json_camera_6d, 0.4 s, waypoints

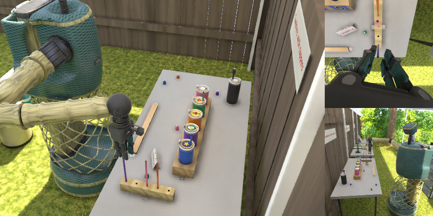R -147 171 1228, 1 78 63, -53 54 -66, 23. Base. Camera 1147, -1 -78 -63
{"arm": {"position": [-0.147, 0.171, 1.228], "rotation": [0.850, 0.323, -0.417, -0.527, 0.538, -0.658], "gripper": 0.023}, "base": [0.000, 0.000, 0.000]}

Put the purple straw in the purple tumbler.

{"arm": {"position": [-0.146, 0.209, 1.258], "rotation": [0.850, 0.323, -0.417, -0.527, 0.538, -0.658], "gripper": 0.023}, "base": [0.000, 0.000, 0.000]}
